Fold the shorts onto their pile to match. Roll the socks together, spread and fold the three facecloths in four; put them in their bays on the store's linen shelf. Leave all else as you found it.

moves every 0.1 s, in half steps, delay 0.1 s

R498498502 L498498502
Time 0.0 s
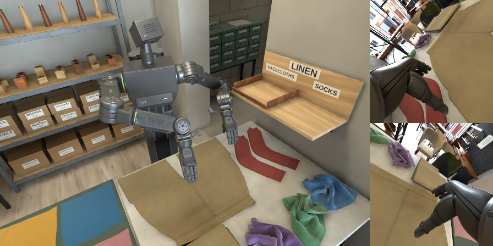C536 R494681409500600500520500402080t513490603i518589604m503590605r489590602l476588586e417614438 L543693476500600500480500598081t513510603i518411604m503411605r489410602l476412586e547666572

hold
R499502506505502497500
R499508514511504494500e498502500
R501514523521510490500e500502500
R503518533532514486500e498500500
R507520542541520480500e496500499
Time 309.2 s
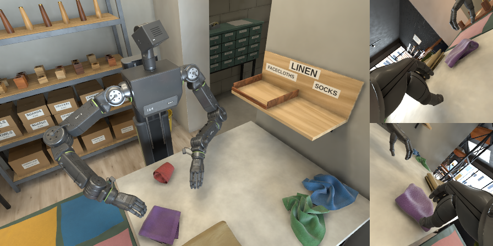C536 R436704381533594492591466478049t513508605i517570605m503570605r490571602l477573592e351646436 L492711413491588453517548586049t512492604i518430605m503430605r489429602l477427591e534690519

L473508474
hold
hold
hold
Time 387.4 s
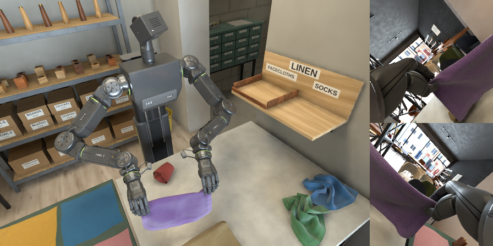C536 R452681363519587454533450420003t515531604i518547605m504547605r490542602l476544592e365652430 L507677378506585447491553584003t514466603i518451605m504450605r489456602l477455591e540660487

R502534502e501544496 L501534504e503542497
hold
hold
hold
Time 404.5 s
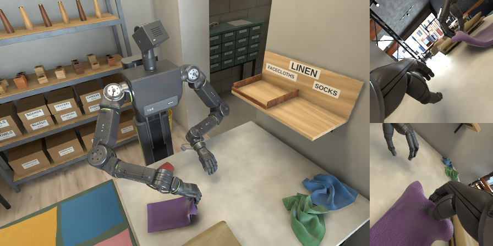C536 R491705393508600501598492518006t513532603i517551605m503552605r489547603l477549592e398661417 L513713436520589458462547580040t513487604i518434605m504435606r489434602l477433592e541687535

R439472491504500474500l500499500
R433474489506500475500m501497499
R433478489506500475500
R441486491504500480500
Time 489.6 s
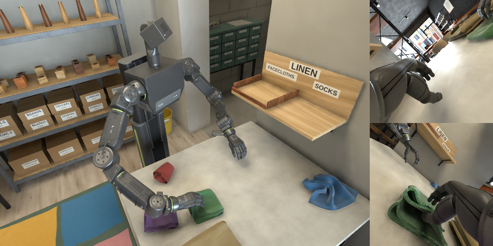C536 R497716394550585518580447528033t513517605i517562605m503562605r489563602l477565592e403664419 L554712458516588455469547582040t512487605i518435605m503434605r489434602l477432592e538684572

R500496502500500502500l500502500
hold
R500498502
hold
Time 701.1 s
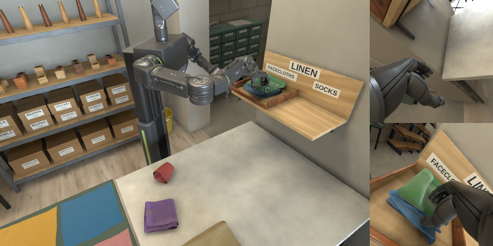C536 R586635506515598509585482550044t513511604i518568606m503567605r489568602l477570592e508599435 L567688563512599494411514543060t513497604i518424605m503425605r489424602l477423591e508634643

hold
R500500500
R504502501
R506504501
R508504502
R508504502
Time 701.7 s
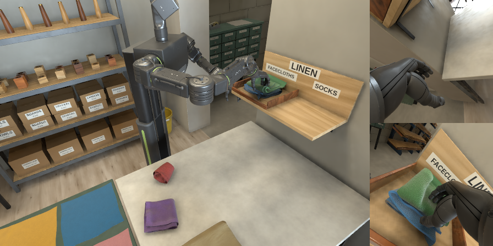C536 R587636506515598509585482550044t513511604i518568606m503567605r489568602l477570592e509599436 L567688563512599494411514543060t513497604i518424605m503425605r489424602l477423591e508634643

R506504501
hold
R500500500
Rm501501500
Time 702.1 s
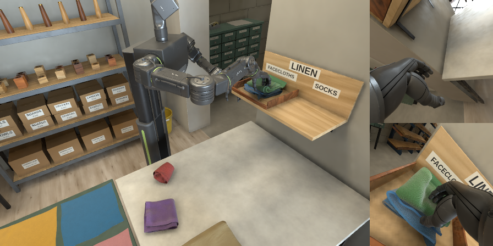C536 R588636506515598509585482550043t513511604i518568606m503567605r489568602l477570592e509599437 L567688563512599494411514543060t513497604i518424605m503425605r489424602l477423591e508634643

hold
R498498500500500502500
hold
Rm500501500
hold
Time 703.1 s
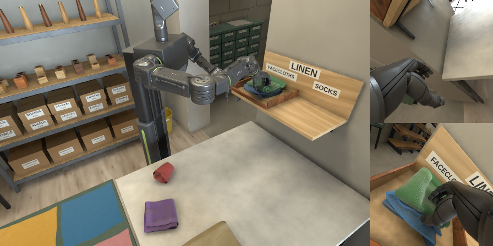C536 R589636506515599509585483550036t513516604i518564606m504565605r489563602l477565592e510599437 L567688563512599494411514543060t513497604i518424605m503425605r489424602l477423591e508634643

Rt501510498i500494499m500497500r500496500l500495500
R497500497502502498500t501510498i500494499r500496500
Rt500507499i500495500m500496500r500496500l500497500
Ri500496499m500496499r500496500l500497500
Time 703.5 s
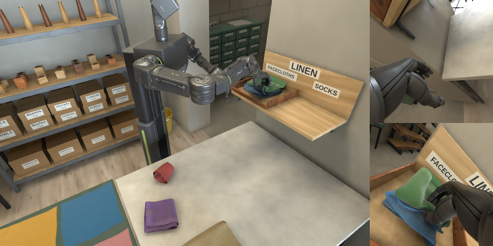C536 R589636506515598509585483550023t513525603i518559605m504562605r489559603l477560592e509599437 L567688563512599494411514543060t513497604i518424605m503425605r489424602l477423591e508634643

R496500499500500500500t500504499i500496499m500496499r500496500l500497500
Rt500504499i500496499m500496499r500496499l500497500
Rm500497500l500497500
hold
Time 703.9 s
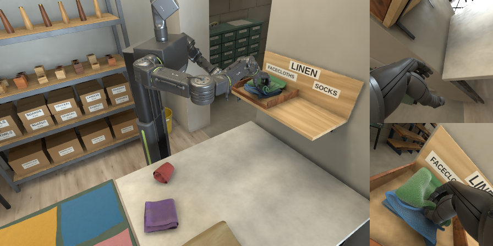C536 R589636506515598509585482550015t513528602i518555604m504557604r489555602l476556592e509599437 L567688563512599494411514543060t513497604i518424605m503425605r489424602l477423591e508634643

Rt500503500i499497500r500498500
Rm500498500r500497500l500499500
Rt500504500i500497500l500498500
Rt500504499i500496500m500497500r500497500
Rt500505499r500497500l501498500
Ri500495499m500497499r500496500l501498500
Rt500506498m500497499l500498500
Rm500497499
Ri500495499l500499500
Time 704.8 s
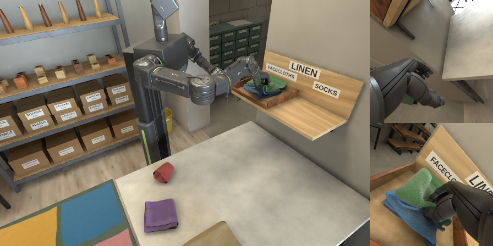C536 R589636506515598509585482550010t513530603i518552605m504554604r489551603l477551592e509599437 L567688563512599494411514543060t513497604i518424605m503425605r489424602l477423591e508634643

hold
hold
Rm500498500r501497499
Rl500499500
hold
Rm500498499
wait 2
R498494500
R498490500
R498484500
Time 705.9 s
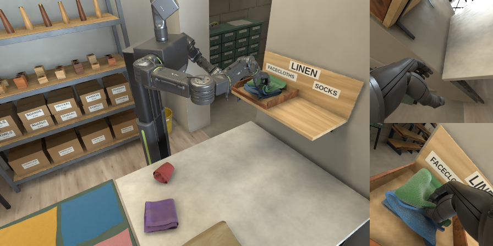C536 R589636506515598509585482550010t513530603i518552605m504553605r490550603l477550592e509599437 L567688563512599494411514543060t513497604i518424605m503425605r489424602l477423591e508634643

R498480500
R498476500m500498500
R498474500
R498474500
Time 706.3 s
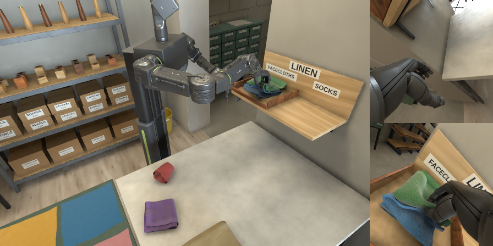C536 R589633506515598509585483549010t513530603i518552605m504553605r490550603l477550592e510598437 L567688563512599494411514543060t513497604i518424605m503425605r489424602l477423591e508634643

R498476500t500506499
R498480500
R498484500498500500500i500495498
R498488500t500507498m500498499r500497500l500499500
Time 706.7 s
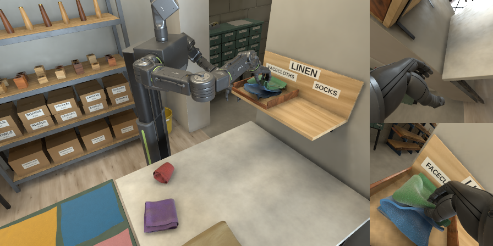C536 R589630507515598509585483550009t513530603i518552605m504552605r490550603l477550592e510596438 L567688563512599494411514543060t513497604i518424605m503425605r489424602l477423591e508634643

Ri499494498m500497499
hold
Rr500498499
hold
Ri500495499
hold
Rl500499500
hold
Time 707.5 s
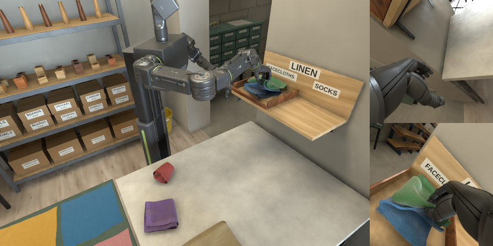C536 R589629507515599508585483550009t513530604i517551605m503552605r489548603l477549592e510595438 L567688563512599494411514543060t513497604i518424605m503425605r489424602l477423591e508634643

R496502499t501508498
R493506496502500498500
R491510496503500497500i500494498e492502490
R487514493m500497499r500498499
R485518493503498497500l500499500
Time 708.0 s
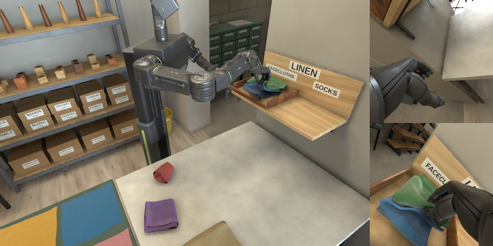C536 R589630506516598509585481550008t513531604i518551605m503552605r489548603l477548592e509596437 L567688563512599494411514543060t513497604i518424605m503425605r489424602l477423591e508634643

R485522493503498497500
R485524495503500497500
R487524493r500498500
R489520495
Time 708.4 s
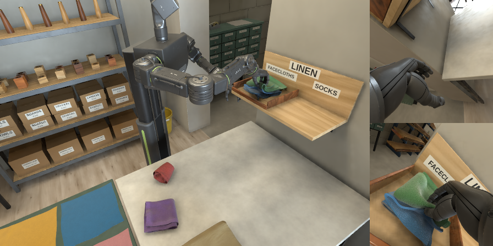C536 R587634505517598511584480550008t513530604i518551605m503551605r489548602l477547592e508598435 L567688563512599494411514543060t513497604i518424605m503425605r489424602l477423591e508634643

R491516496
R493510496
R495506497
hold
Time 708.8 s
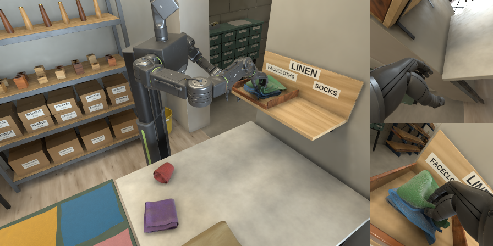C536 R586636505518598511584479549008t513530604i518551605m503551605r489547603l477547592e507600434 L567688563512599494411514543060t513497604i518424605m503425605r489424602l477423591e508634643

hold
hold
R496500499498500502500
R496498499497498505500t500505498i500496499m500499500r500500499l500502500
R496496499494498509500t500495500i500504500m500505500r500508500l500506500
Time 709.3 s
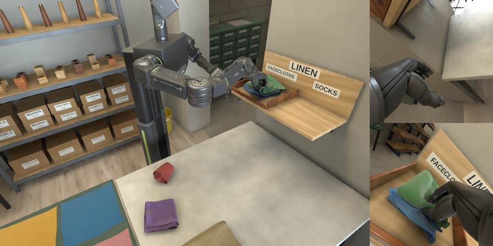C536 R586636505517598510584480550008t513530604i518551605m503551605r489547603l477547592e507600434 L567688563512599494411514543060t513497604i518424605m503425605r489424602l477423591e508634643

R496494499494500511500i500502500m500502500r500507499
R496492499494500511500t499490500i500508500m500508500r501509499l500508500
R496490499494500511500t499484500i500515500m500514500r501510500l500512500
R498490500494500509500t500485500i500520499m500519500r500515500l499513500
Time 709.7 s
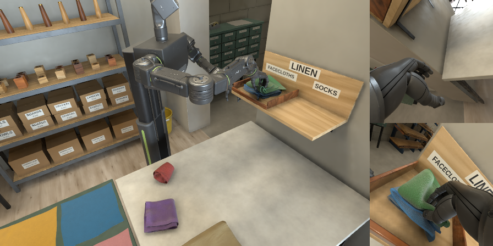C536 R585635505511599507585487551027t512519604i518559605m503560605r490558602l477558592e508597436 L567688563512599494411514543060t513497604i518424605m503425605r489424602l477423591e508634643

R498490500496500507500i500517499m500513500l500513499
R498490500497500505500t500496500i500505500m500503500
R498490500497500505500i500497501r500502500
R500490500
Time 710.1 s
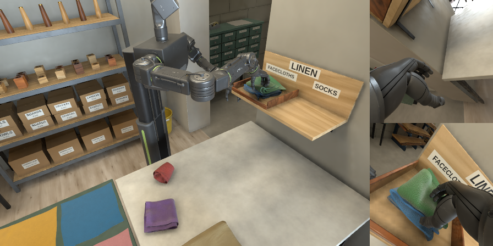C536 R585634505507600504586492551049t512510604i518572605m503570605r489569602l476570591e510595437 L567688563512599494411514543060t513497604i518424605m503425605r489424602l477423591e508634643

R500490500497500503500
R500490500497500503500
R502490500497500505500
R502492500
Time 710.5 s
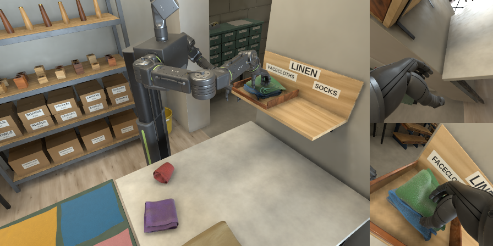C536 R586633505505600503586494551047t512509604i518569605m503569605r489569602l476570591e510594438 L567688563512599494411514543060t513497604i518424605m503425605r489424602l477423591e508634643

R500494500
hold
hold
hold
R497500497500500502500
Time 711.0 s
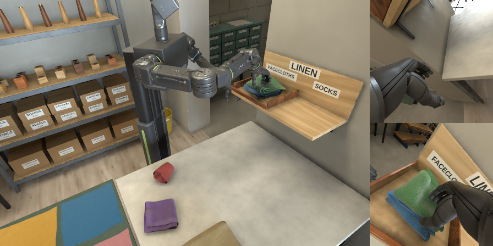C536 R586632505503600502586496551047t512509604i518569605m503569605r489569602l476570591e511593439 L567688563512599494411514543060t513497604i518424605m503425605r489424602l477423591e508634643

R497502497
R495506497497500503500
R493510496
R493512496497502503500
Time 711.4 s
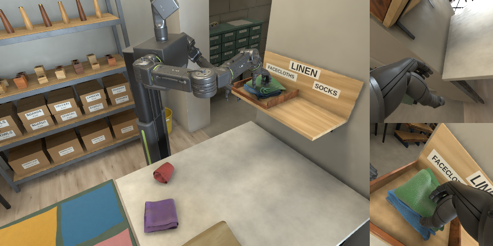C536 R586633504502600501586498551047t512509604i518569605m503569605r489569602l476570591e511593439 L567688563512599494411514543060t513497604i518424605m503425605r489424602l477423591e508634643

R491512496
R493508496499502504500
R493506496
R495504497500500502500
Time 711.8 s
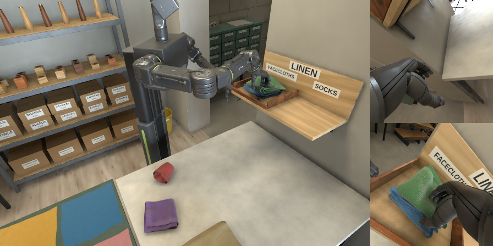C536 R585635504500600500586500550047t512509604i518569605m503569605r489569602l476570591e511594439 L567688563512599494411514543060t513497604i518424605m503425605r489424602l477423591e508634643

hold
Rm500499500
Ri500499500
Rm500499501
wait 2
Rt500502500m500499500r500496500l500496500
R496498499498498500500t501507500i500497500m500498499r500494500l500495500
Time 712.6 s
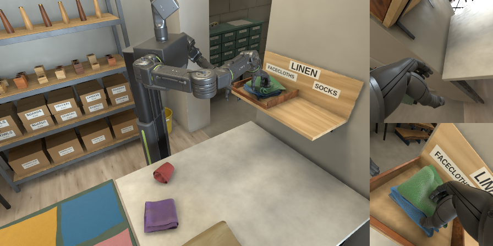C536 R585635504500600500586500550047t512510604i518569605m503569606r489569602l476570591e511594439 L567688563512599494411514543060t513497604i518424605m503425605r489424602l477423591e508634643

Rt500503500i500498500m500497499r500498500l500497500
Rt500500501i500498500m500498500r500497500l500498500
Rt500504500i500497500m500498500r500496500l500497500
Rt500502500i500498500r500499500l501500500
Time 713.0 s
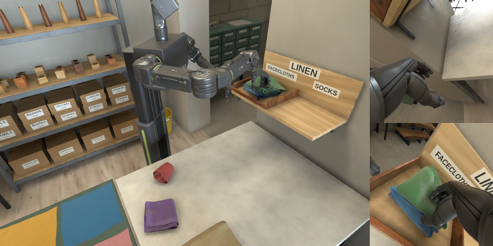C536 R585635504500600499586500551042t513513605i518567605m503567605r489565602l476566591e511594439 L567688563512599494411514543060t513497604i518424605m503425605r489424602l477423591e508634643

Rt500503500i500498500r500497500l500497500
Rt500506499i500496500m500497500r500497500
R497500497t500510498i500493499m500496499l500497500
R495500497t500510498i500493499m500496499r500497500l500497500
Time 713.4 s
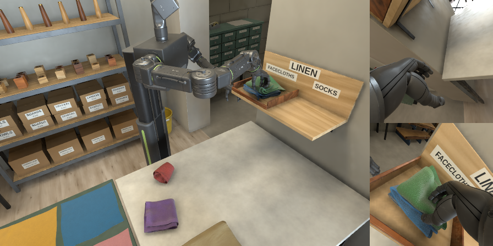C536 R585635504500600499586500551030t513520604i518563605m503564605r489561602l477562591e511594439 L567688563512599494411514543060t513497604i518424605m503425605r489424602l477423591e508634643

Rt500507499i500494499m500496500r500497500l500497500
Rt500505499m500496500r500496500l500497500
Ri500497500r500496500l500497500
Rt500504500i500497500m500497500r500496500l500497500
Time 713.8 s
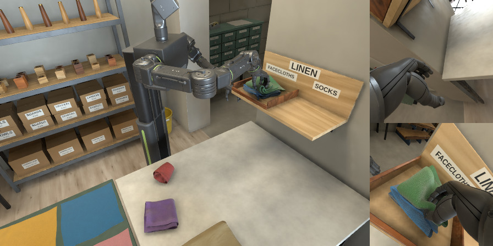C536 R585635504500600499586500551018t513527602i518557605m503560605r489557602l477559591e511594439 L567688563512599494411514543060t513497604i518424605m503425605r489424602l477423591e508634643

Ri500497500m500497500l500497500
Rt500503500i500496500m500497500r500497500
Rt500503499i500496499m500497500r500497500l500497500
R494498499t500504499i500496499m500497500r500497500l500497500
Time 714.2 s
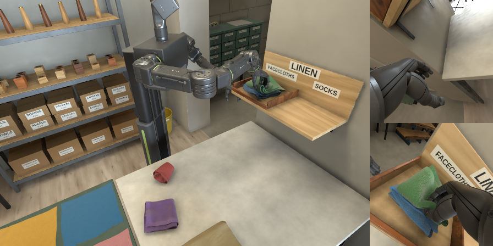C536 R585635504500600499586500551013t513530603i518555605m503556605r489554602l476556591e511594439 L567688563512599494411514543060t513497604i518424605m503425605r489424602l477423591e508634643

Ri500496499m500497500r500497500
Rl501498500
Rt501503499r500498500
Rt501504499i500496499m500498499r500498500l500498500
R495500497
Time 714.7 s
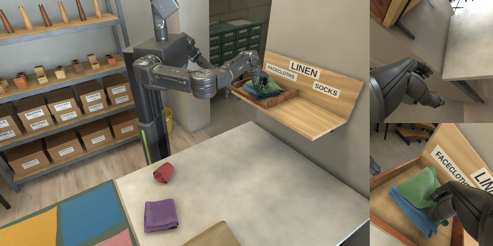C536 R585635504500600499586501551009t513532602i518553604m503554604r489551603l477552591e511594439 L567688563512599494411514543060t513497604i518424605m503425605r489424602l477423591e508634643

hold
Rr500498499
hold
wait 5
R498486500502500498500t500505499i499496499m500498500
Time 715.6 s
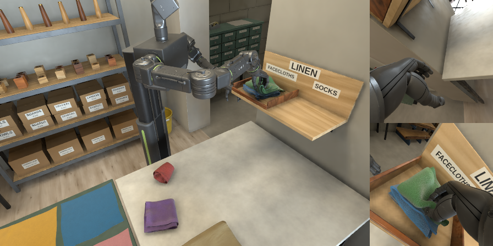C536 R584635503500600499586501551009t513532603i518553604m503553604r489550602l477551591e511594439 L567688563512599494411514543060t513497604i518424605m503425605r489424602l477423591e508634643

R500472500503502497500
R502456502503502495500i500495499
R503446503503502495500t501506498m500497499r500498500l500499500
R507440506503500495500e503468507
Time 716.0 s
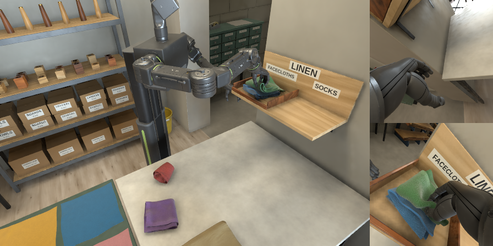C536 R585631504501600501586498550008t513532603i518553605m503553605r489550602l477551591e511593439 L567688563512599494411514543060t513497604i518424605m503425605r489424602l477423591e508634643

R512436509503500495500i499495499l500499500
R518438512503500495500
R521438515503500495500l500499500
R523440515503500495500i500494498r500499500
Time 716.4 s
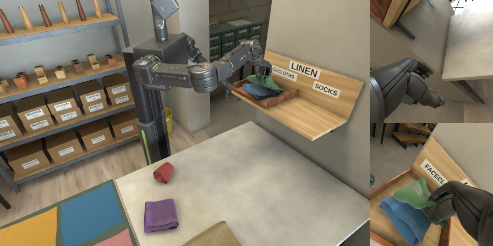C536 R587621505504600502586495550007t513532603i517552605m503552605r489549602l476550591e511588440 L567688563512599494411514543060t513497604i518424605m503425605r489424602l477423591e508634643

R523440515504500493500t501506498
R522440513
R518438512504500493500
R511438506504502493500
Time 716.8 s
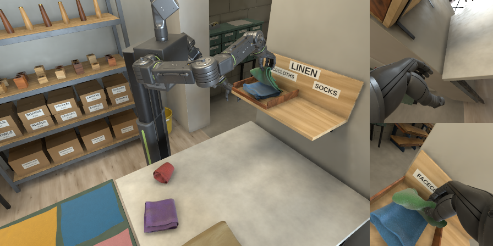C536 R592612508507600504586492550007t513532603i518552605m503552604r489548603l476549591e514584444 L567688563512599494411514543060t513497604i518424605m503425605r489424602l477423591e508634643

R503438505504502493500
R498436500504504493500
R496434499506504493500
R497434497506504493500e495468503
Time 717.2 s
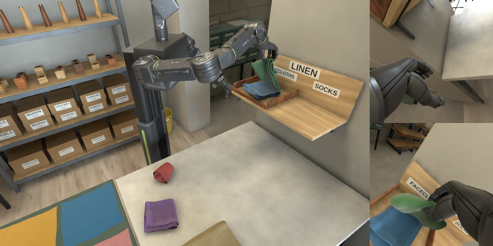C536 R593602509511599506586488549007t513532603i518552605m503552604r489548603l476549591e514581446 L567688563512599494411514543060t513497604i518424605m503425605r489424602l477423591e508634643

R497434497504504493500
R497444497503502495500
R497456497503502495500
R497474497
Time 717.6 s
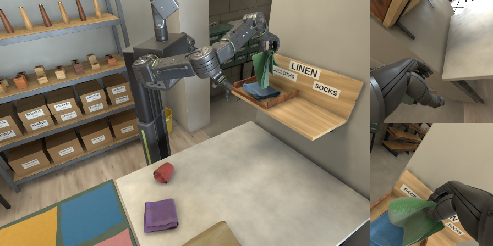C536 R593592509515599508587483547007t513532603i518552605m503552604r489548603l476549591e513575447 L567688563512599494411514543060t513497604i518424605m503425605r489424602l477423591e508634643

R497486497
hold
R496496499
hold
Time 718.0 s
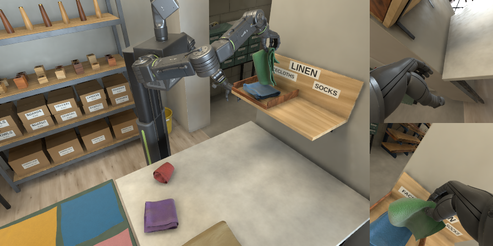C536 R593590509515598509587482547007t513532603i518552605m503552604r489548603l476549591e513575447 L567688563512599494411514543060t513497604i518424605m503425605r489424602l477423591e508634643

hold
hold
hold
hold
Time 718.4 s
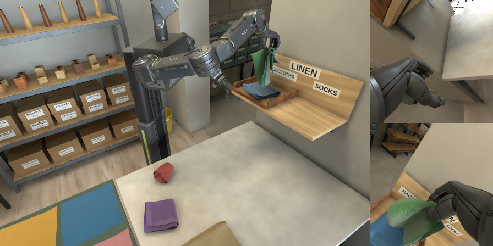C536 R593590509515598509587482547007t513532603i518552605m503552604r489548603l476549591e513575447 L567688563512599494411514543060t513497604i518424605m503425605r489424602l477423591e508634643

hold
hold
hold
hold
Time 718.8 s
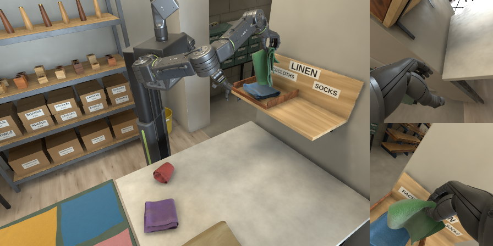C536 R593590509515598509587482547007t513532603i518552605m503552604r489548603l476549591e513575447 L567688563512599494411514543060t513497604i518424605m503425605r489424602l477423591e508634643

hold
hold
hold
hold
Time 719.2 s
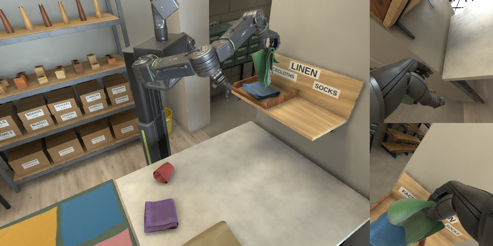C536 R593590509515598509587482547007t513532603i518552605m503552604r489548603l476549591e513575447 L567688563512599494411514543060t513497604i518424605m503425605r489424602l477423591e508634643

hold
hold
hold
hold
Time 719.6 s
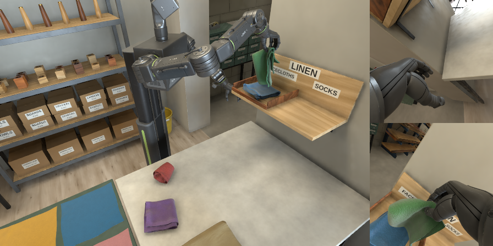C536 R593590509515598509587482547007t513532603i518552605m503552604r489548603l476549591e513575447 L567688563512599494411514543060t513497604i518424605m503425605r489424602l477423591e508634643

hold
hold
hold
hold
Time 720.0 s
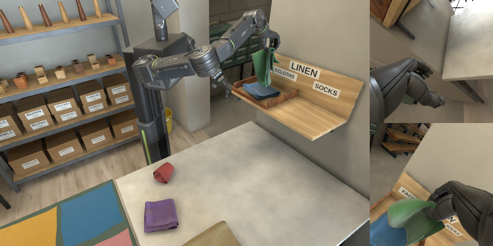C536 R593590509515598509587482547007t513532603i518552605m503552604r489548603l476549591e513575447 L567688563512599494411514543060t513497604i518424605m503425605r489424602l477423591e508634643

hold
hold
hold
hold
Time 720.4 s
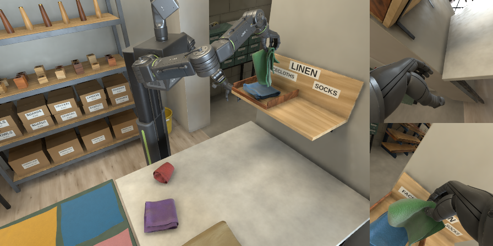C536 R593590509515598509587482547007t513532603i518552605m503552604r489548603l476549591e513575447 L567688563512599494411514543060t513497604i518424605m503425605r489424602l477423591e508634643

hold
hold
hold
hold
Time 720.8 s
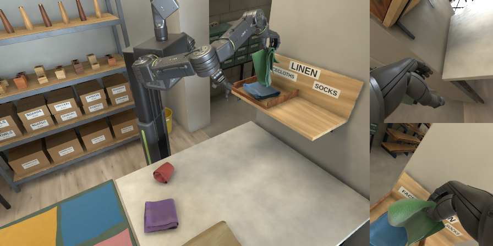C536 R593590509515598509587482547007t513532603i518552605m503552604r489548603l476549591e513575447 L567688563512599494411514543060t513497604i518424605m503425605r489424602l477423591e508634643

hold
hold
hold
hold
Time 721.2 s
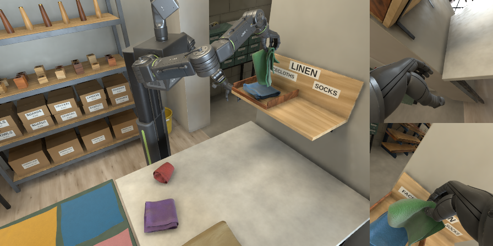C536 R593590509515598509587482547007t513532603i518552605m503552604r489548603l476549591e513575447 L567688563512599494411514543060t513497604i518424605m503425605r489424602l477423591e508634643

hold
hold
hold
hold
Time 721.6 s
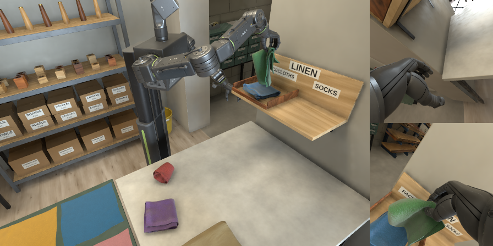C536 R593590509515598509587482547007t513532603i518552605m503552604r489548603l476549591e513575447 L567688563512599494411514543060t513497604i518424605m503425605r489424602l477423591e508634643

hold
hold
R477498483500502500500
R459498464
R435498443500504500500
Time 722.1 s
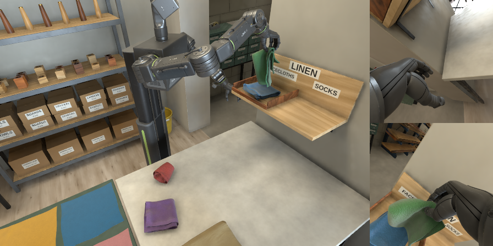C536 R593590508515598509587482547007t513532603i518552605m503552604r489548603l476549591e513575446 L567688563512599494411514543060t513497604i518424605m503425605r489424602l477423591e508634643

R420498427500504500500
R411498419498506500500e430504417
R412500417498506502500e423504420
R415500420498506502500e420504425
